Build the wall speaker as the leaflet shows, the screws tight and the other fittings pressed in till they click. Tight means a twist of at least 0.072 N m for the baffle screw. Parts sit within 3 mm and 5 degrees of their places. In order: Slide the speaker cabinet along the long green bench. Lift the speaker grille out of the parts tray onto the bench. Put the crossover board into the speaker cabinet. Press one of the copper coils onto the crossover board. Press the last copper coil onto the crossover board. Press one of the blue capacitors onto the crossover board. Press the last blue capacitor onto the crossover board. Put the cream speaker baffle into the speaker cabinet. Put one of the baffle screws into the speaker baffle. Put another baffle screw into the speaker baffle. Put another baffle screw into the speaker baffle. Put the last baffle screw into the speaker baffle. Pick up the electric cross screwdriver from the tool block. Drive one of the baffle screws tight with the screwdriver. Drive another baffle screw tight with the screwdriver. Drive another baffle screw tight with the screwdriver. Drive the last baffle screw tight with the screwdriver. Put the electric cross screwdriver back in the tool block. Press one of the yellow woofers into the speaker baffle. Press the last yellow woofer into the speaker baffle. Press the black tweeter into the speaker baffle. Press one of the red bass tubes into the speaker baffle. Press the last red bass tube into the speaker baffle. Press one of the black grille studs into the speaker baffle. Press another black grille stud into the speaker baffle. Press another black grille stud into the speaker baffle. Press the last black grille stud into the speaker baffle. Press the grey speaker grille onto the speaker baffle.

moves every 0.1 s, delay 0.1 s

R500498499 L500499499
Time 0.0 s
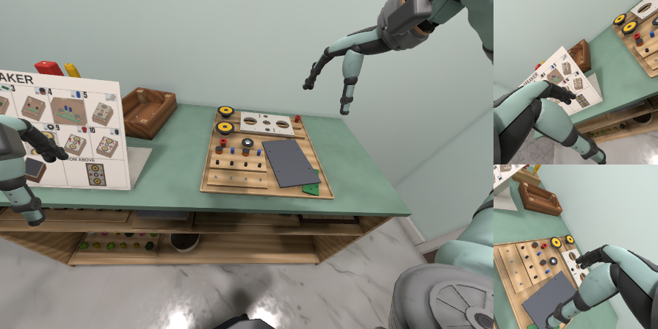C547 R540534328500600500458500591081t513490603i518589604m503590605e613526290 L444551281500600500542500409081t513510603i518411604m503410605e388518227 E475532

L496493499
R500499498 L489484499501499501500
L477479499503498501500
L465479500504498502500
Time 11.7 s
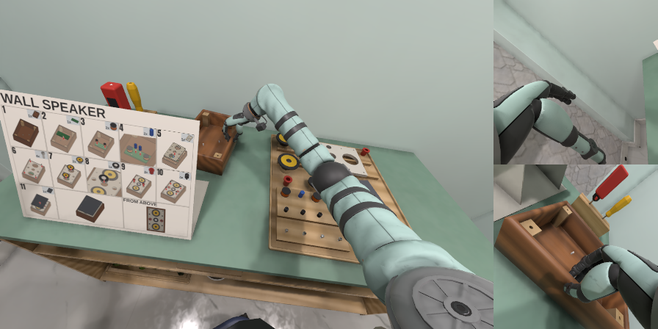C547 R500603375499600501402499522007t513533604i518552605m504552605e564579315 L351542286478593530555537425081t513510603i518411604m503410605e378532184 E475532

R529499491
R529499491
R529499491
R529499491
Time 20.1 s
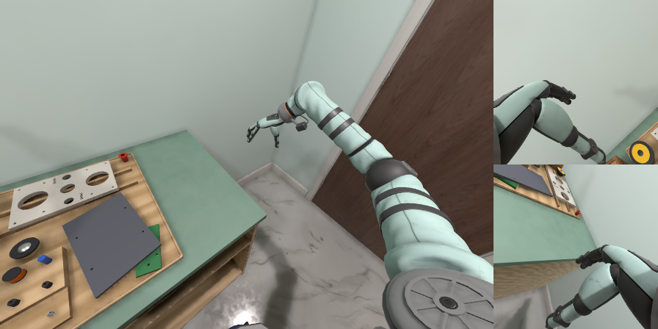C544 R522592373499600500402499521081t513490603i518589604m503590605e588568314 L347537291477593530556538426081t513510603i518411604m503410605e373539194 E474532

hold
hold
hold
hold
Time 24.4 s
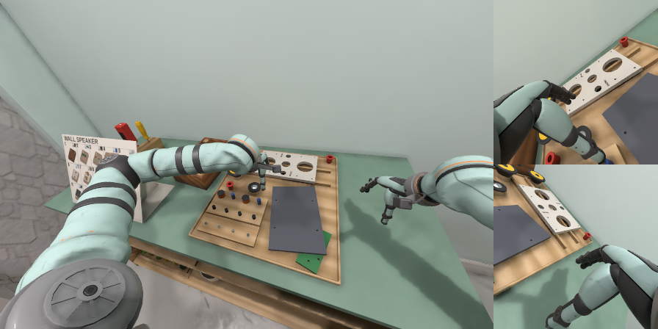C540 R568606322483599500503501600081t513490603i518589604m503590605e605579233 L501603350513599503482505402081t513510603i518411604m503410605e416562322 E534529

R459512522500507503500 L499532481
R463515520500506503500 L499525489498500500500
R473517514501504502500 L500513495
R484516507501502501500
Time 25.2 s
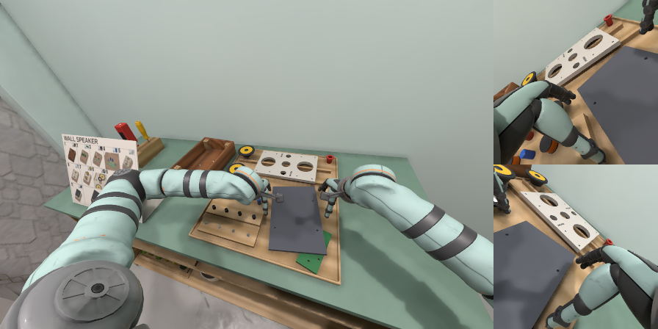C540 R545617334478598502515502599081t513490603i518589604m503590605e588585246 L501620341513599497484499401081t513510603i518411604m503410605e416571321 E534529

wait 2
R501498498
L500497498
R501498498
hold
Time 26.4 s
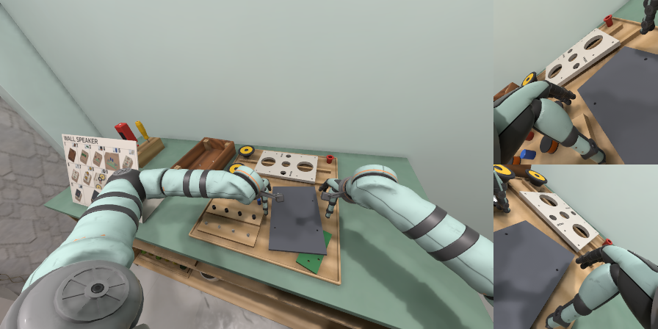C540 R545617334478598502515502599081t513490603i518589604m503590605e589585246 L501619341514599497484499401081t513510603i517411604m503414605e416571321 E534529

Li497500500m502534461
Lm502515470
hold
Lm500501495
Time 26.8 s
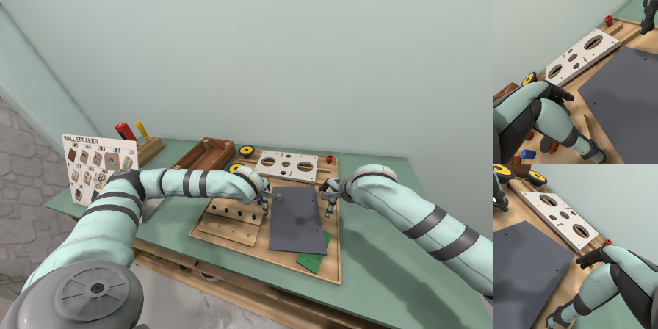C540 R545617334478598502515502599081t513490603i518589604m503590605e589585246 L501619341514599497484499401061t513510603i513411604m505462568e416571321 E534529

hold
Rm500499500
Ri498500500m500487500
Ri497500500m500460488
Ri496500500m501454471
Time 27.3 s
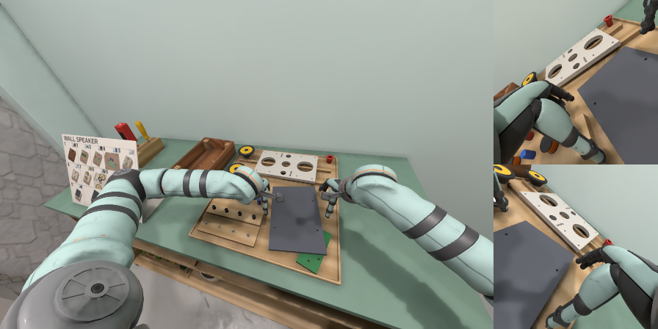C540 R545617334478598502515502599081t513490603i517589604m503586605e589585246 L501619341514599497484499401061t513511603i513412604m505463563e416571321 E534529

Ri497500500m502465461
Rm502485470
hold
hold
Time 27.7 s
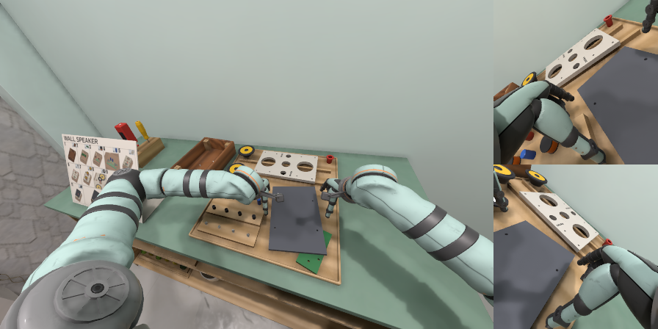C540 R545617334478598502515502599061t513490603i513589604m505538568e589585246 L501619341514599497484499401061t513511603i513412604m505463563e416571321 E534529

hold
R500505499 L501507498500499499500
R499511499500501500500 L502517497
R499514499 L502520498
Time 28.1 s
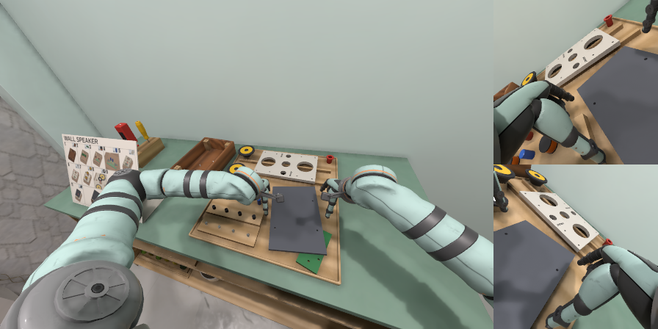C540 R545618334478598502515502599061t513490603i513589604m505537563e588585246 L501621341514599497485499401061t513511603i513412604m505463563e416572321 E534529

R499514499 L502518498
R499514499 L502511498
R500512498 L503502498
R499507498 L504498498
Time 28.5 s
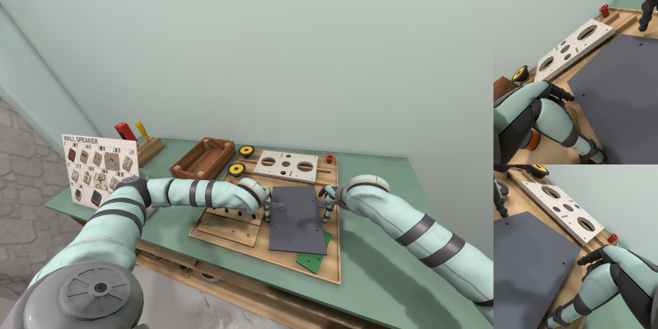C540 R545625334478598502516502599061t513490603i513589604m506536563e587589245 L502629341514599497485499401061t513511603i513412604m505463563e417577319 E534529

R497501499 L504497498
R496499500 L504498498
R496499500 L504498498
R495498499 L504498498t502500500
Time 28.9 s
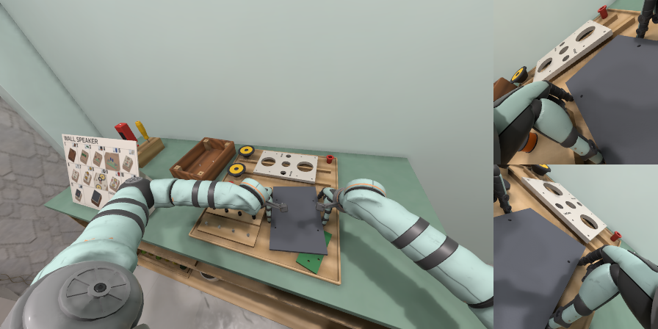C540 R544628335478598502516502599061t511489603i512589604m506536563e586590245 L503629341514599497485499401061t511510603i512412604m505463563e419578320 E534529

R494498499t504500500 Lt504500500i502499500
hold
Rt507500501i504500501 Lt506500500i504499500
Lt507500500
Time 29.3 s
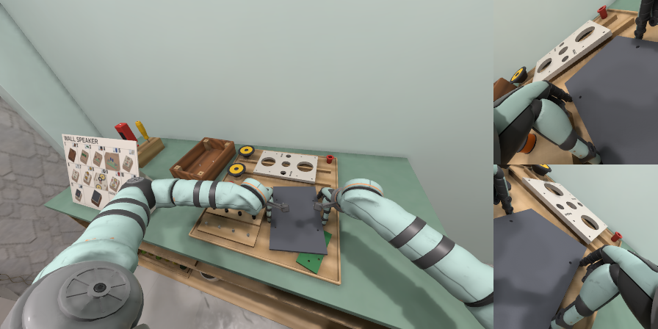C540 R543627335479598502516502599061t508490602i510589603m506536563e585590246 L504629341514599497485499401061t509510603i510411604m505463563e419578320 E534529

Rt509501500i505500501 Li505499500
Lt508500501
R496493499t510501500i505500500 L502493498i505498500
R496482499t511502501i505500501 L502481498t509500501i506498500
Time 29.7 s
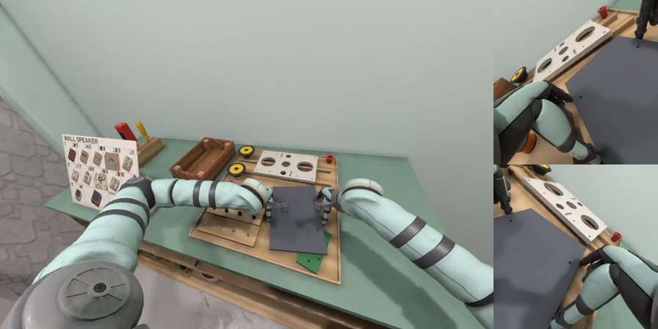C540 R543627335479598502516502599061t509489602i511589604m506536563e585590246 L504629341514599497485499401061t510511603i511412604m505463563e419578320 E534529

R504474497501500501500t512503501i505500501 L511473497500501500500
R521474493501501501500t513503501 L529474495500502500500t510500500i506498500
R536480491501503502500t512504501i506499501 L545480494500503500500i506499500
R545490490500503502500 L554488493501504500500t511501499
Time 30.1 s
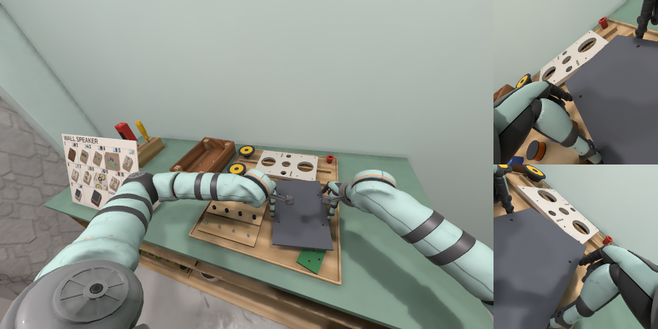C540 R549619334479598503517501599060t511491603i512590603m506536563e590586244 L509620340514599497484499401060t510510603i512410603m505463563e424576323 E534529

R547496489500503502500t512503500 L556494492501504500500
R546497489501504501500 L556495492501504500500i506500501e556505503
R546497489501504501500i505497501 L556496492501504500500t508501500
R546497490501503502500t511501500 L556496491501504500500t512501499
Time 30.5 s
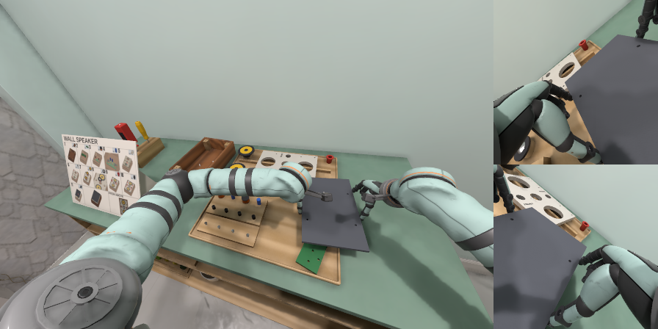C540 R570617330477597504523501597059t512492603i513591603m506536563e600585235 L531618339512599497479500402060t510510603i512410603m505463563e446579326 E534529

R546499490501503501500t509502500 L556497491500504499500t514501499i506501501
R547499490501503501500t506503500 L556497492500504499500t512501500
R545501490501503501500t504504500i506499501 L555499492501504500500t511500500
R544505491501503501500t505503501 L554503492501504499500t509499500i506499500
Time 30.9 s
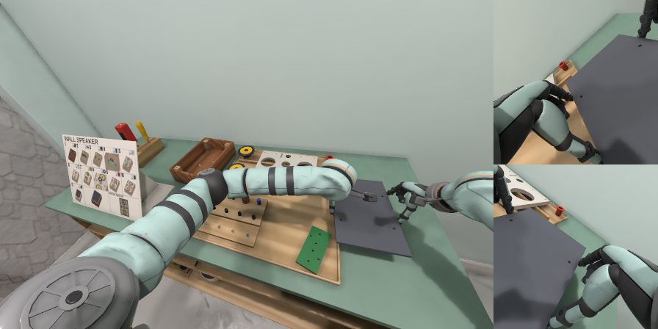C540 R593617326476597506528500596060t512490602i512588604m506536563e607584227 L554618337511599497473500404061t511511602i513412604m505463563e468580323 E534529

R536510492501503501500t506503501i507499501 L546508492501504499500t505498500
R522515495 L530514494t506498500
R509514498501500500500t503503500 L517514495t502498500
R499507500t506503500 L507507496t506498500
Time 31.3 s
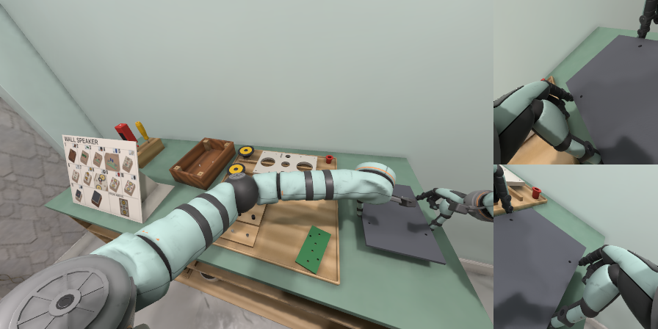C540 R610623323476597508533500595059t511491602i512589604m506536563e608585223 L572622336509600498469501405061t510511602i513412604m505463563e485580316 E534529

L502500497
Rt505502500 Li505498500
Rt504502501
Rt502502501i507497502 Lt507498501
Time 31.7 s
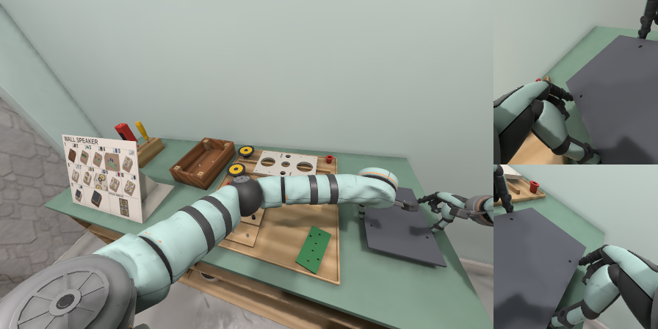C540 R612625322476597509533500594059t511492602i512590603m506536563e609586222 L574625335510599498470501405060t509509602i513410604m505463563e486581315 E534529

Rt506502501 Lt507497501
Li505500501
hold
Rt505501500i508495502 Li505502501
R494500501t506501500 L501501497500501499500
R493505500501498500500i507495502 L501507496501501498500
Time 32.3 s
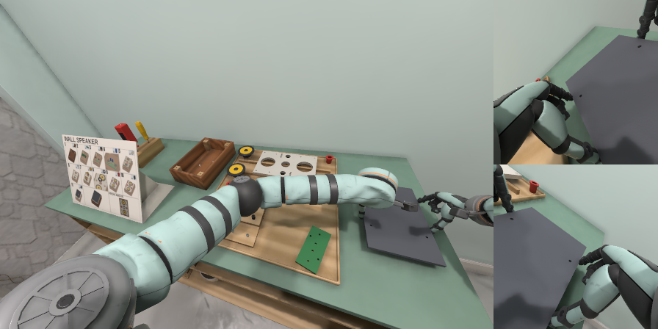C540 R612625322476597509533500594059t511492602i513590603m506536563e608586222 L574625335510599498470501405059t509508602i513410604m505463563e486581315 E534529

R492508500502498499500t502502500 L500510495501500498500t507498501
R493508501t506501501i507494503 L500509495
R493507501501498500500t506501501 L501507496500501499500
R493505501 L501505497e503500499
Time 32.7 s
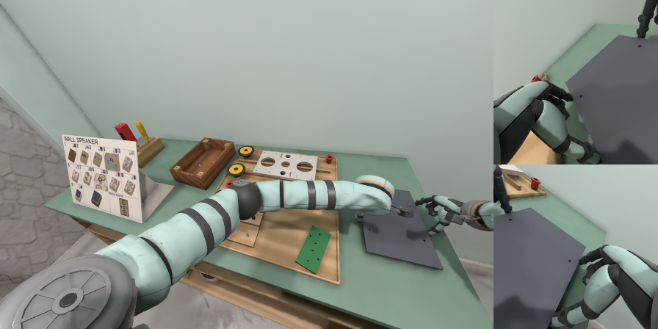C540 R612629322477597510533498594059t510492602i513590603m506536563e608588222 L573629335512599500470503405060t510509602i513412604m505463563e485583314 E534529

Rt504503500 L502502497e503498499
R494499501t506503500
Rt505503501
Rt502503501 Li506499500
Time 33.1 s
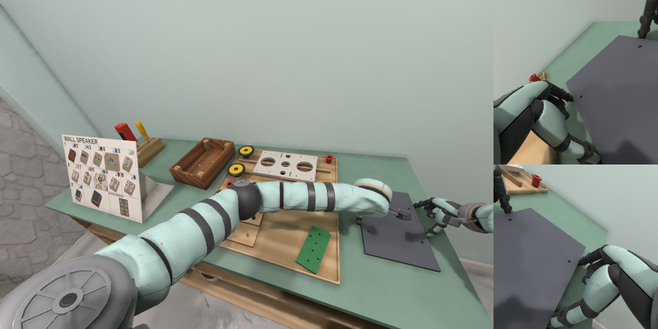C540 R612631322478597510533498594059t511491602i513589604m506536563e607589222 L573631335512599500470503405060t510510602i513412604m505463563e485583314 E534529

Rt505502501 L502499497
R495498501i506496502 L500499497i506498500
R498498500t502503501 L498498498
R500498499t505503501 L496498500
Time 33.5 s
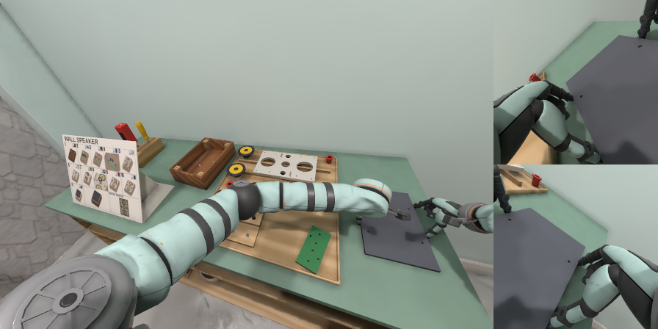C540 R612631322477597510533498595059t512491602i514588604m506536563e607588222 L573631335512599500470503405060t511509602i513411604m505463563e485583314 E534529

R502498498t504503500 L494499501
R503497497t502502500 L493499501
R504497497t502501500i503498501 L493498501t499497500i502500500
R503494498t499498501i499500500 L494495502t501498500i496500500
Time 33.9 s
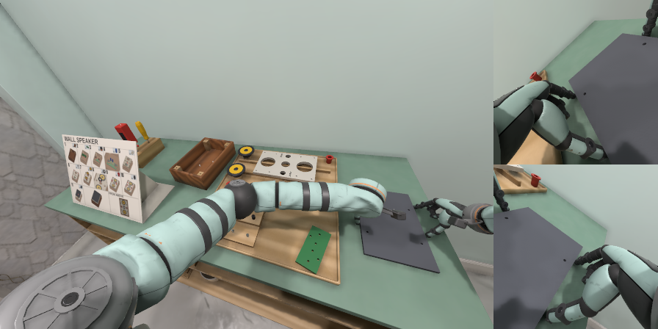C540 R614631321477597510532498595055t516494603i519585606m506536563e608588221 L571631335512599499469503405059t516508603i518410604m505463563e483584315 E534529

R501489499t498496501i495503499 L496489501i495501500
R499484499t499496500i495504498 L498485499t499503501i495501500
R499483499i496503499 L499484499t496504501
R499487499t498499500 L499487499i499500500
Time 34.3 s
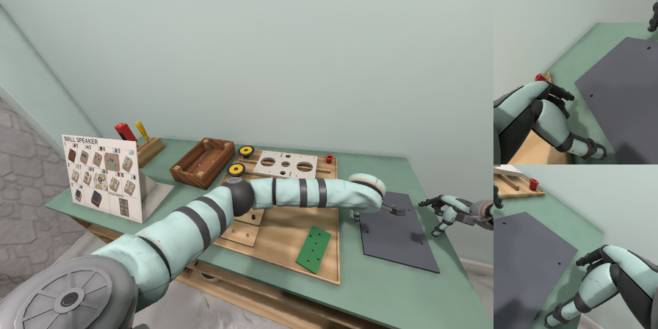C540 R614626321477597510531497595059t515490603i514586605m506536563e609587221 L570627336512599499469503405059t515508603i513411604m505463563e481583317 E534529

R499493499 L498493500t500502500
Lt500501500
hold
hold
hold
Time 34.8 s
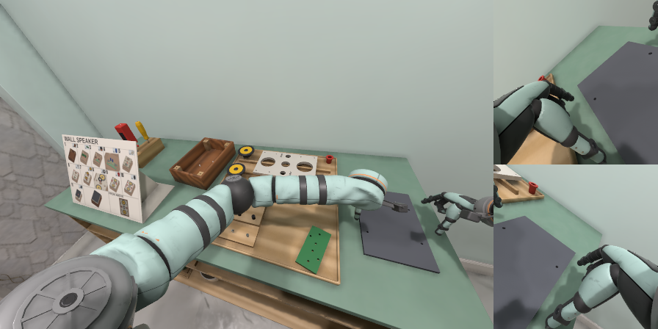C540 R614624321477597510531498595061t513489603i513589604m506536563e609585221 L569624336512599499469503405061t513511603i513411604m505463563e481582317 E534529

hold
R497498500 L498499499
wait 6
Rm500500501
Ri502501500m499502512
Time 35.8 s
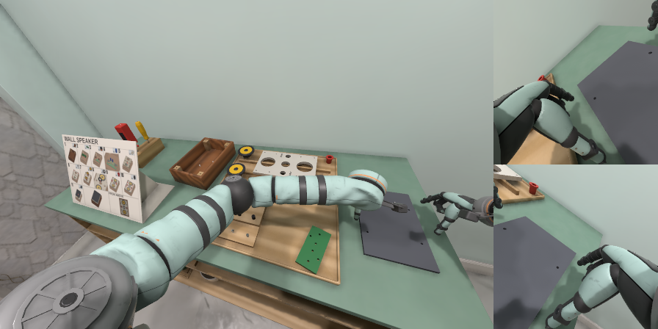C540 R614624321477597510531498595061t513489603i513589604m506536563e609585221 L569625336512599499469503405061t513511603i513411604m505463563e481582317 E534529

Ri503501500m498512530
Ri504500500m498538538
Rm499549527
Rm500536511
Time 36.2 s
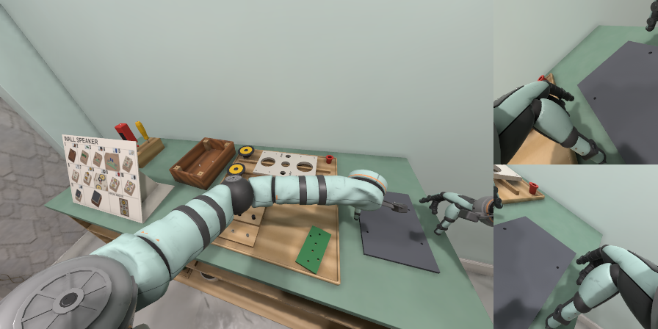C540 R614624321477597510531498595072t513489603i517589604m503559601e609585221 L569625336512599499469503405061t513511603i513411604m505463563e481582317 E534529

Rm500521501
hold
hold
hold
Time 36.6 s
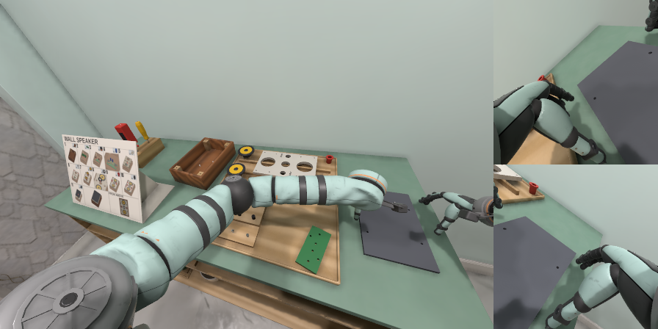C540 R614624321477597510531498595081t513489603i517589604m503589605e609585221 L569625336512599499469503405061t513511603i513411604m505463563e481582317 E534529

R492491498500497499500t500510501i500491501m500494500 L494487500
R484483497500494498500m500494500 L487477500501500499500
R474483495501490497500m500494500 L475472501502500499500e480490513
R466487493501486497500m500495500 L465470503503500500500e471488516
